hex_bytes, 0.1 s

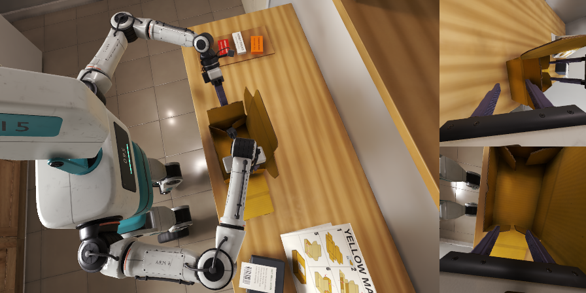R 21 908 211, 1 100 0, 96 -2 28, 72. L -47 912 475, 26 72 -64, 20 -69 -70, 70. Base. Camera 1852, -7 94 32, 100 8 0

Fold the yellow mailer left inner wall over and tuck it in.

8008008008008008006C77FC8838448C780F7FA73D800800800
